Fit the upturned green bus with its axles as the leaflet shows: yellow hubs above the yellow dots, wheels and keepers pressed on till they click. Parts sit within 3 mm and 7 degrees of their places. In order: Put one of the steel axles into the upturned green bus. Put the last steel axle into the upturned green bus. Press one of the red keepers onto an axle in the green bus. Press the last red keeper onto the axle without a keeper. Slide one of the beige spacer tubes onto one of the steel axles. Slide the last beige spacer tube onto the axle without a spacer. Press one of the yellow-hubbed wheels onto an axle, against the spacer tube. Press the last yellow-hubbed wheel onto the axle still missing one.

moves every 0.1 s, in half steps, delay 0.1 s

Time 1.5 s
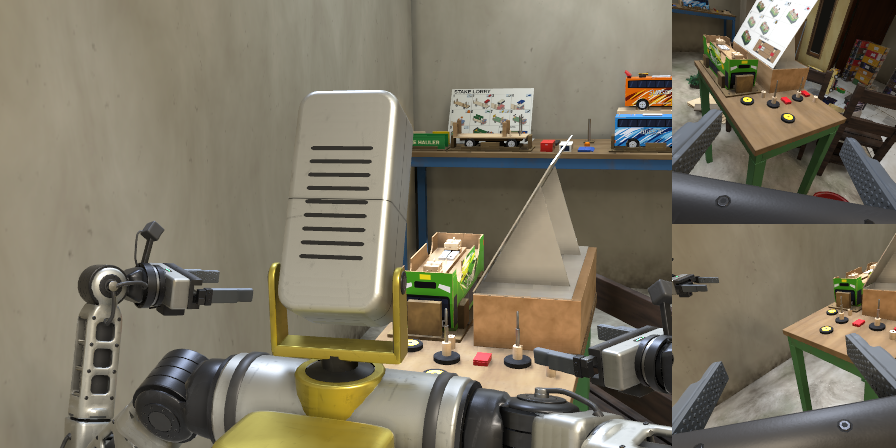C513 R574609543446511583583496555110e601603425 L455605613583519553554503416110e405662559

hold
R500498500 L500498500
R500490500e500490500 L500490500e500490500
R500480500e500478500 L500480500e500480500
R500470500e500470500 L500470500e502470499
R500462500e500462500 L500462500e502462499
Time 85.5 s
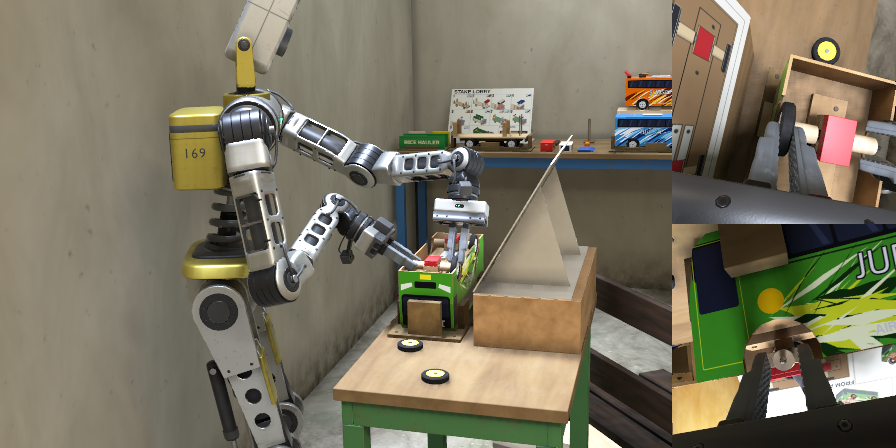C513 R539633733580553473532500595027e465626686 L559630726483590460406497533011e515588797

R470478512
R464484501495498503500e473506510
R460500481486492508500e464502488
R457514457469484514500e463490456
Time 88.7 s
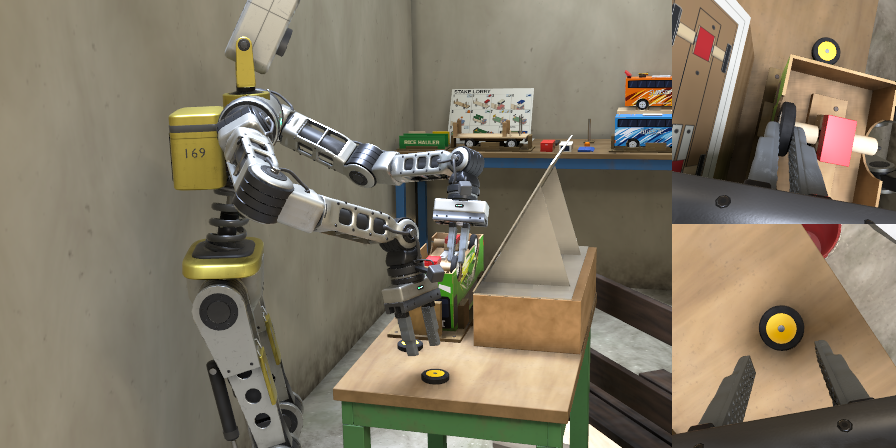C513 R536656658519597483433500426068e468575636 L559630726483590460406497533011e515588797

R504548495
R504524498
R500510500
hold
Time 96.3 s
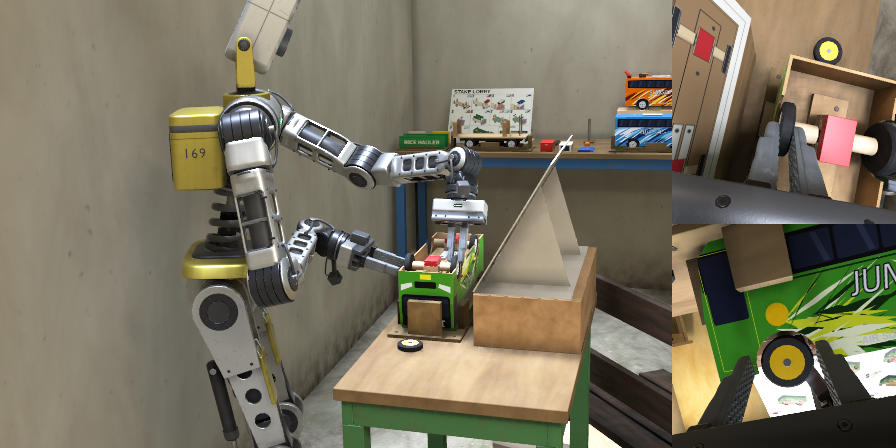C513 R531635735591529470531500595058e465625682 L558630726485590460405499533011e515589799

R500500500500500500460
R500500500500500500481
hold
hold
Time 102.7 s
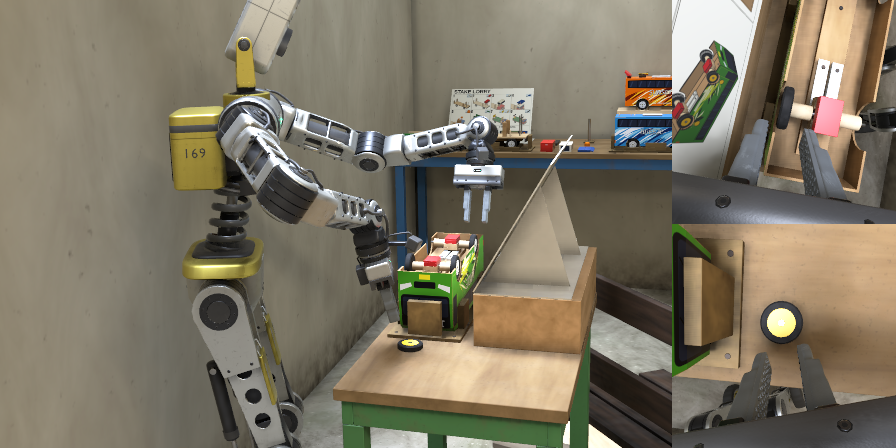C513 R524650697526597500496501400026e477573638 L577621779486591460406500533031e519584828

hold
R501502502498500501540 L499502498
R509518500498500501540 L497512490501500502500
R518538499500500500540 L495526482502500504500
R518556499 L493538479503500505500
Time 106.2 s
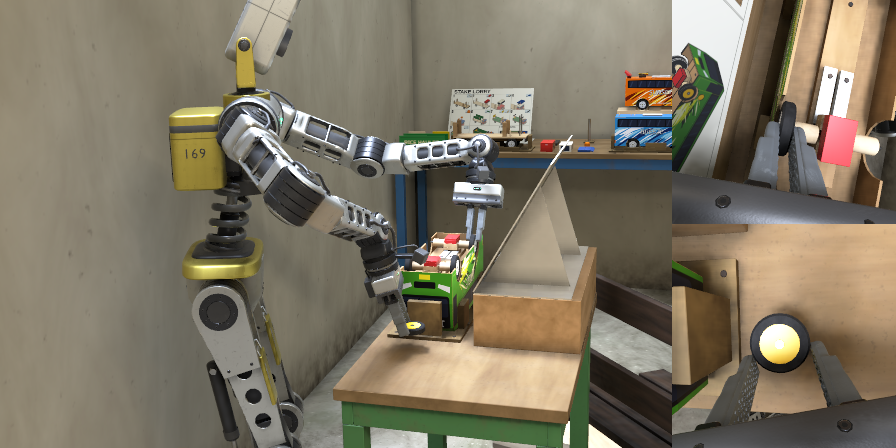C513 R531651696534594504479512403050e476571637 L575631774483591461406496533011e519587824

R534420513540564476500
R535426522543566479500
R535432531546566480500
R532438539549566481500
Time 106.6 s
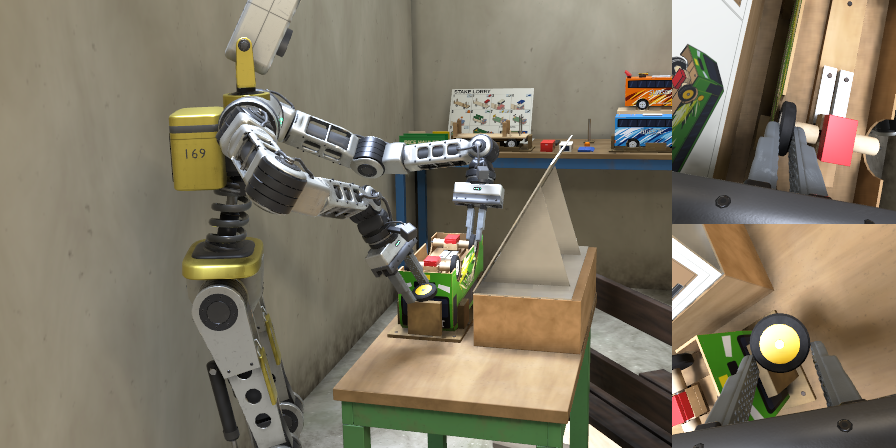C513 R539634700554584510442545433050e473569636 L575631774483591462406496534011e519587824

R531442545551566481500
R527448551552564483500
R526454556554564482500e551546532
R522460563554562482500
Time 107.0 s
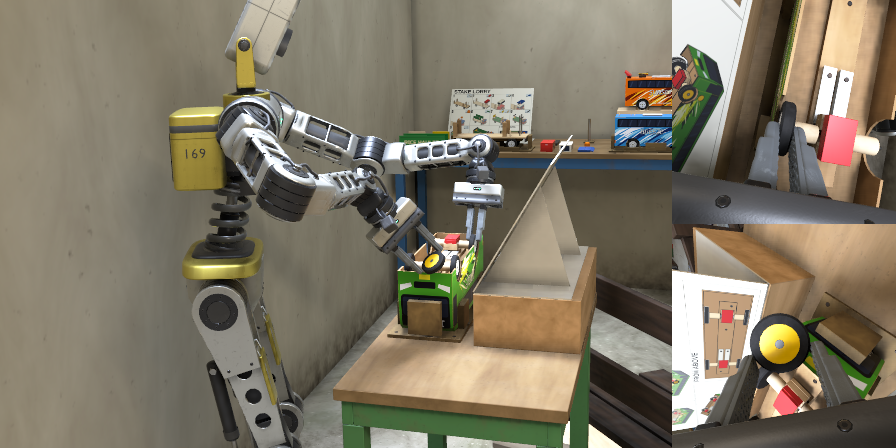C513 R545621711569571510429570489050e481576640 L575631774483591462406497534011e519587824

R521464568556560481500
R517470575556558481500
R515476578556554481500
R511482583555552480500
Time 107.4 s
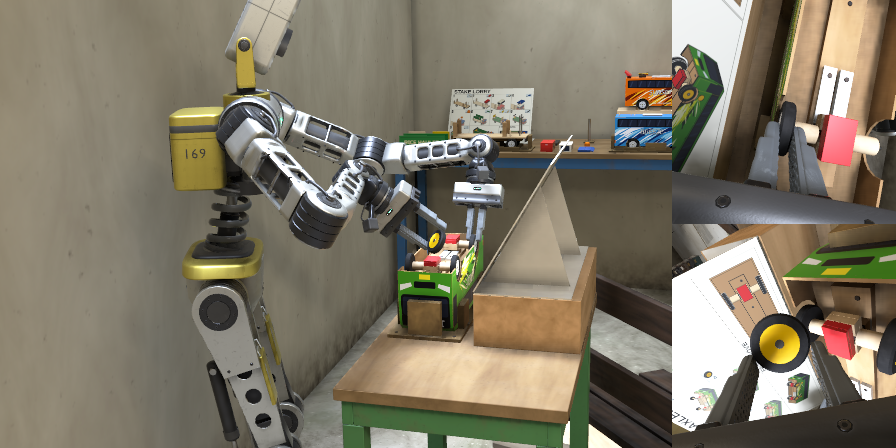C513 R549614727582558503449570549050e494595658 L575631774483591462406497534011e519587824

R507488589552550479500
R503494594549546478500e525570634
R499498596549544476500e511556635
R497502599548542474500e488554638
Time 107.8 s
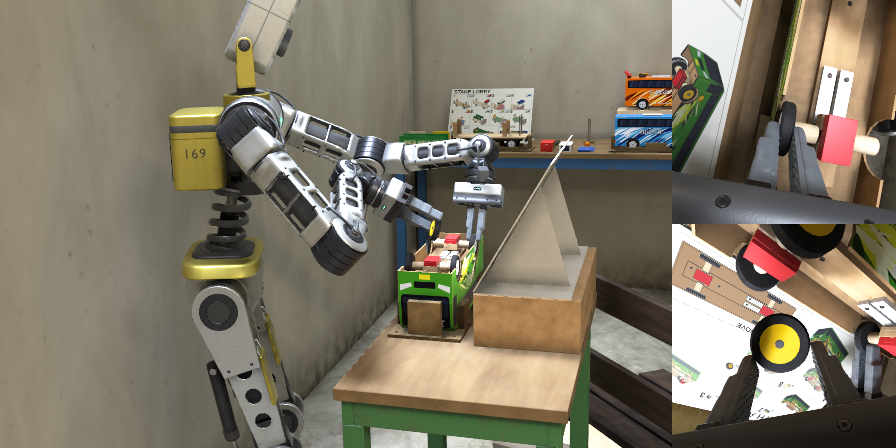C513 R551612746589545491485548586050e499611687 L575631774483591462406497534011e519587824

R492508604545538474500e457556644
R488514604540534474500e434550642
R484520602534530475500
R485522590527524479500e482494601
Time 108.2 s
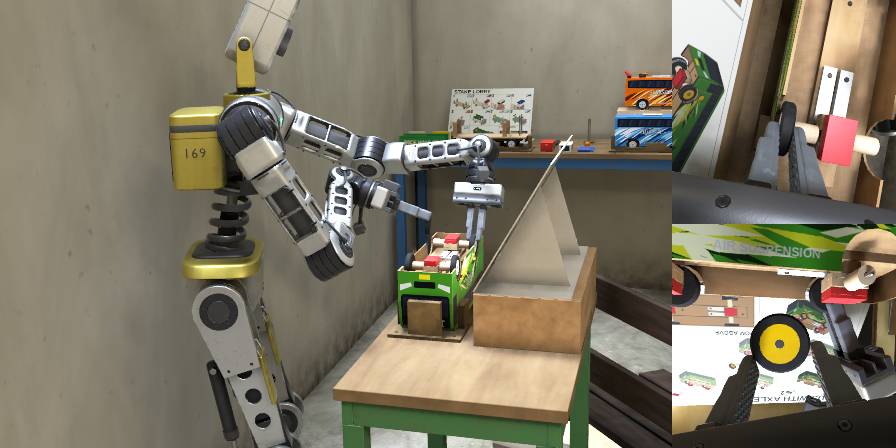C513 R549614769591533476519517597050e488621718 L575631774483591462406497534011e519587824

R490522574522518481500e509476575
R495516546515512490500e514478547
R501510522507506496500e510486522
R502506508e506494506
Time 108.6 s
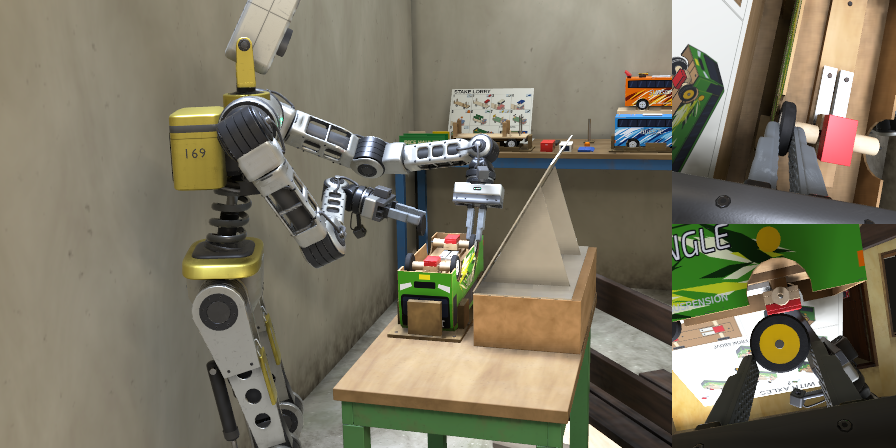C513 R546618783591526468533500595050e489617730 L575631774483591461406497533011e519587824

hold
hold
hold
hold
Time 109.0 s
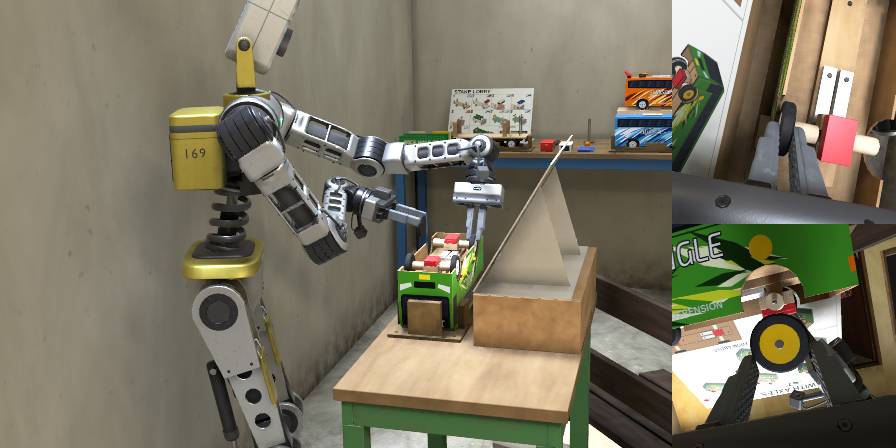C513 R547619783591526468533500594050e490616730 L575631774483591462406497534011e519587824

hold
hold
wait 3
R498516501
R500532500501500502500e501500497
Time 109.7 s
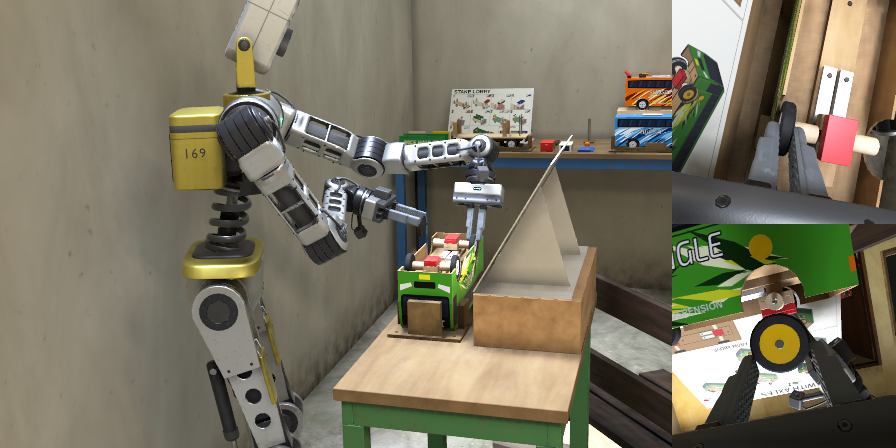C513 R547619783591526468533500594050e490616730 L575631774483591462406497534011e519587824

R510542497503500505500e504500495
R519542492502502508500
R522528490501502506500
R521510493
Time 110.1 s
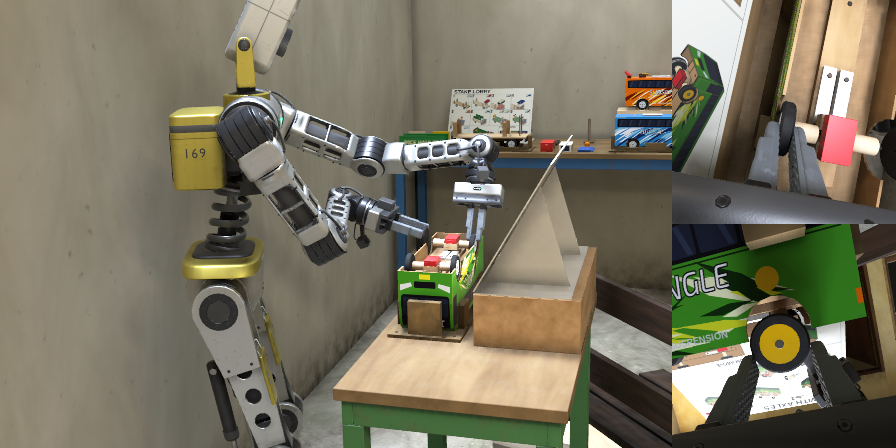C513 R549627782590529468534500594050e489617729 L575631774483591462406497534011e519587824

R516502496
R509500495 L498498501
R504500498
hold
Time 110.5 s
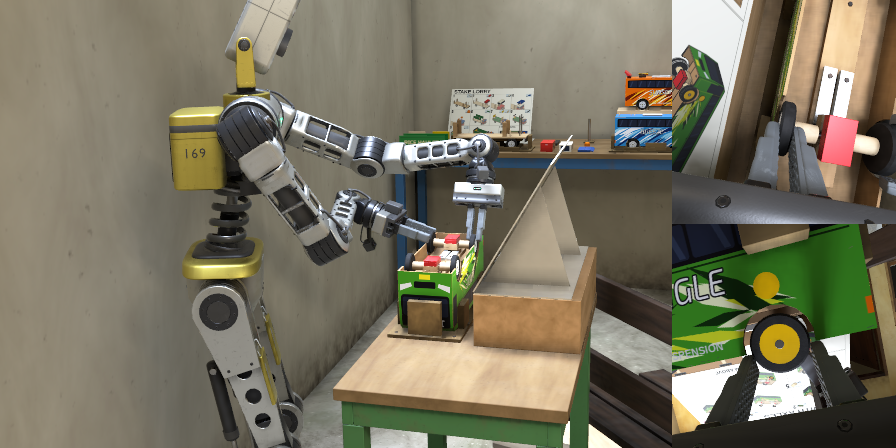C513 R552629781590530468534500594050e490616728 L575631773483591461406497533011e519587824

hold
hold
hold
hold
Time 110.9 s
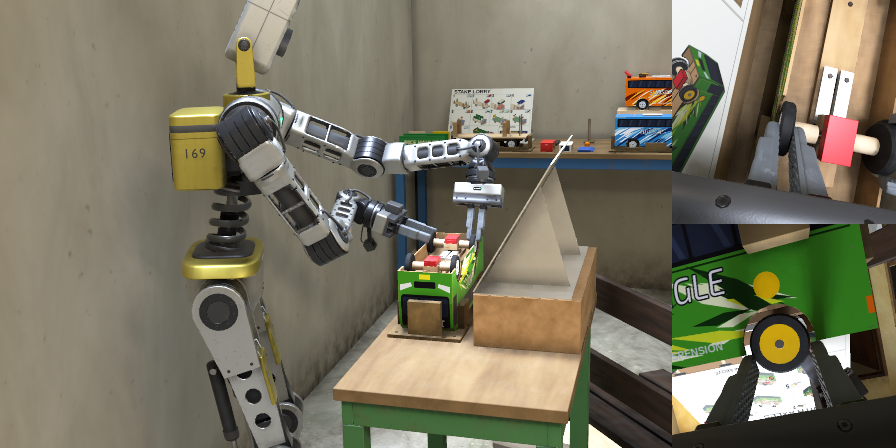C513 R552629781590530468534500594050e490616728 L575631773483591461406497533011e519587824

hold
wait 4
R500500500500500500510
R500500500500500500508
hold
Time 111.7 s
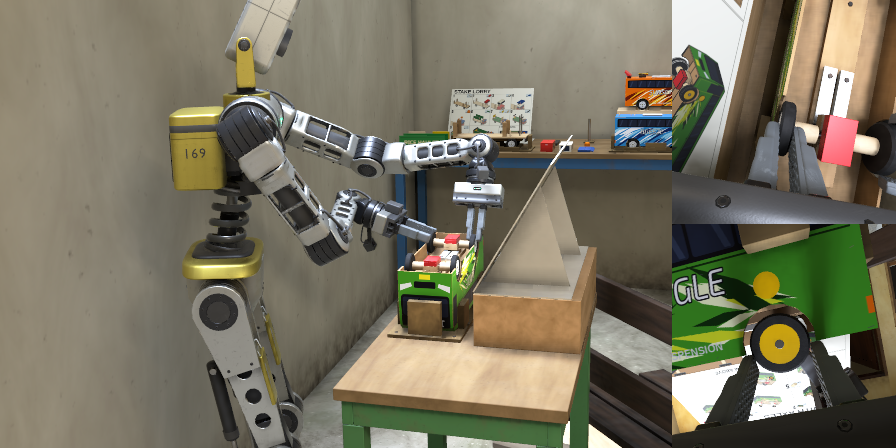C513 R552629781590530468534500594060e490616728 L575631774483591461406497533011e519587824

hold
hold
R495498503
R487498505
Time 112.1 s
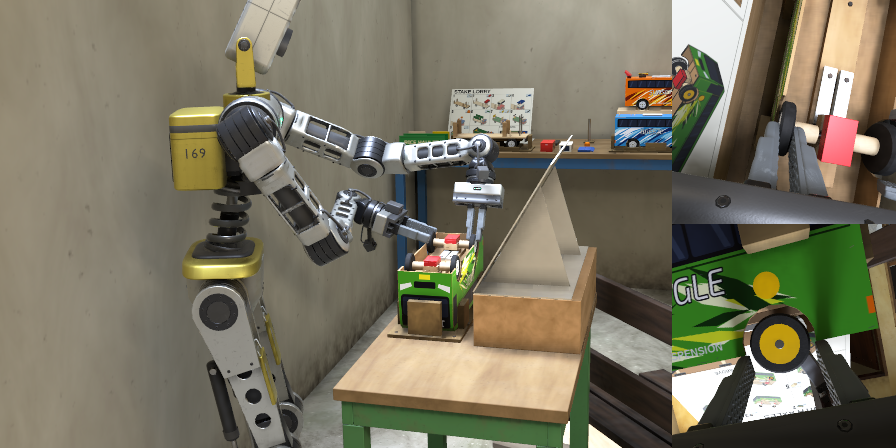C513 R552629781590530468534500594058e490616728 L575631774483591461406497533011e519587824

R477510508 L498496501500500500500
R471528509e491504505 L498496501499500498500e496510500
R480532506e501500502 L498496501498500496500
R496524502e506496499 L498496501498500496500
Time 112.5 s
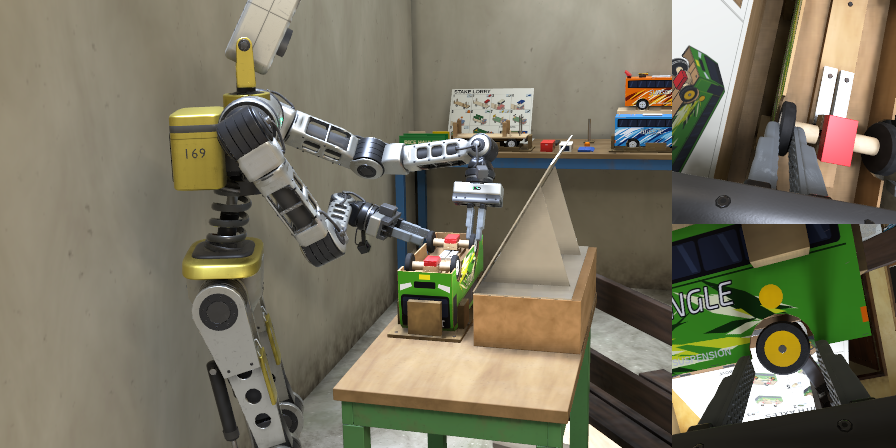C513 R547632783590530468534500594058e489617729 L575630774485591461406498533011e518589824

R502514499e505496497
L500498500500500500500
hold
hold
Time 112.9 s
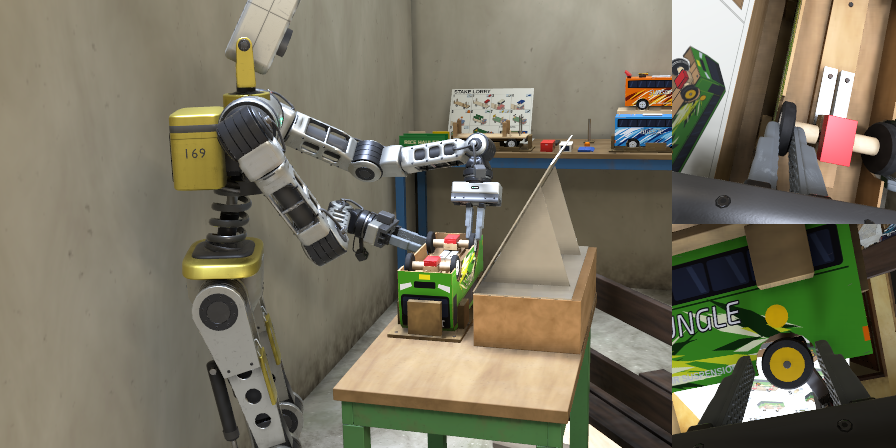C513 R547635783590530468534500594058e490617729 L575630774487591460406500533011e517589825

R500500500500500500460
R500500500500500500460
R500500500500500500460
R500500500500500500483
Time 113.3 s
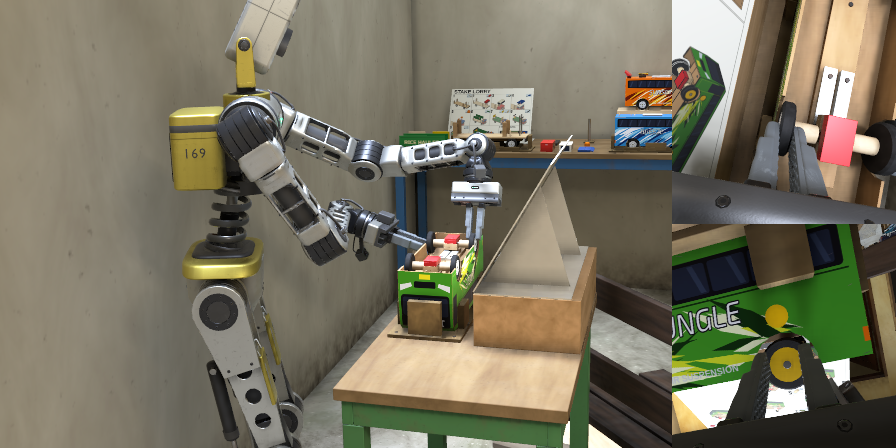C513 R547635783590530468534500594003e490617729 L575630774487591461406500533011e517589825

hold
hold
R502498499
R504498498
R508498498
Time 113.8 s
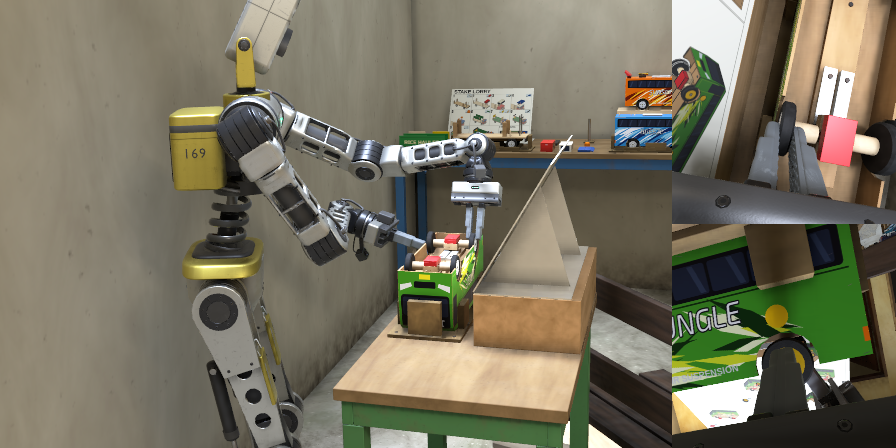C513 R548635783590530468534500594000e490617729 L575630774487591461406501533011e517589825

R508498498
R510498497 L498500501
R511498494 L493502504502502504500
R514500492 L488504504502502508500
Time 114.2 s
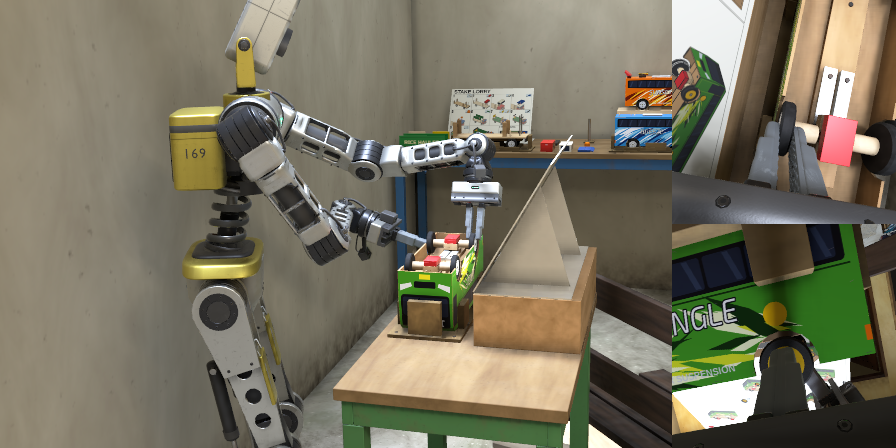C513 R550634782590530468534500594000e491616729 L575630774487591460406501533011e517589825

R518500488 L483508507503502510500
R525500484499502498500 L477510508504504512500
R531500481 L473512510506506515500
R534500479498504496500 L470514512507506517500
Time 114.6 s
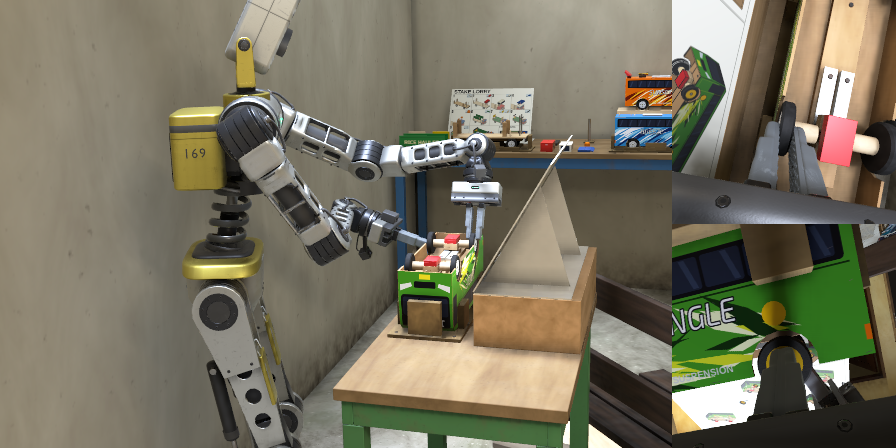C513 R550634782590531469533500594000e491616728 L575630774486591460406500533011e518589825

R533500478 L470514512507506517500
R530500479 L472512511506506515500
R521500484 L477508508506506511500
R509502491500502500500 L484506504504504507500
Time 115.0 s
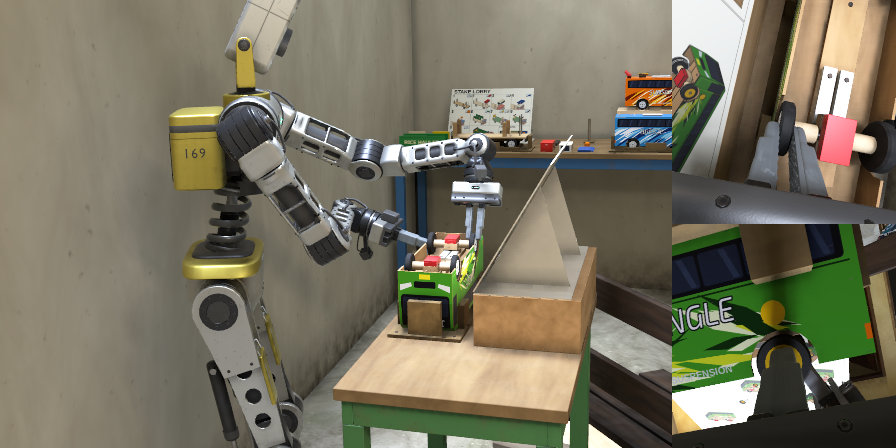C513 R550634782590530469533500594000e491616728 L575630774486591460406500533011e518589825

R499502498 L494502501501502502500
R494500501 L502498499499500498500
R493500504
hold
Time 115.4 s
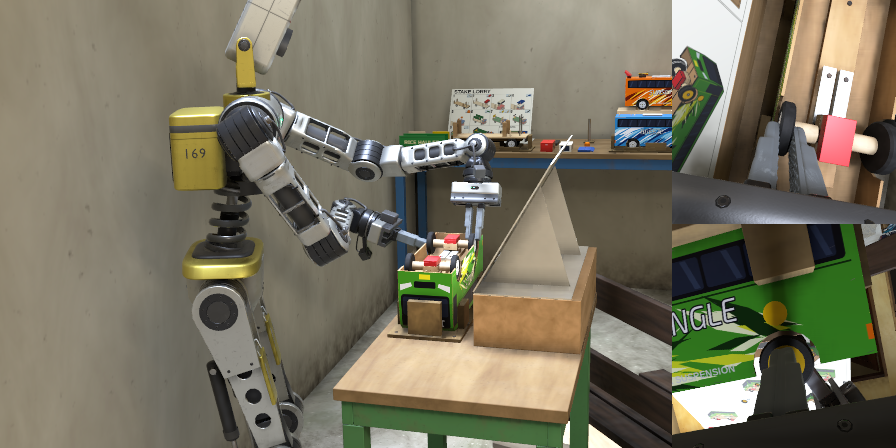C513 R549634782590530468534500594000e490617729 L575630774486591461406500533011e517589825

hold
hold
hold
hold
